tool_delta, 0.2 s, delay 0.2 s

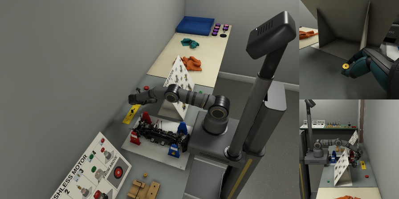R -31 1018 1080, 15 71 69, 98 0 -22, 7, tips 13 24 105, 13 52 105, 6 36 56. Base. Camera 1066, -4 68 73, 100 6 0

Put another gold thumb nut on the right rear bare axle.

R552497443528481473493t501508498i501493498m500501499 B500500500
